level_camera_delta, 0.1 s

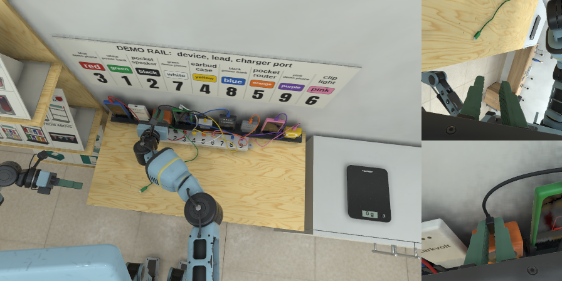R -206 1001 428, 11 43 89, 99 0 -12, 10. L -463 948 133, 86 51 -11, 50 -86 -6, 22. Base. Camera 1123, 0 95 30, 100 0 0

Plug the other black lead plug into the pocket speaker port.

R499505500500500500490 L500500500
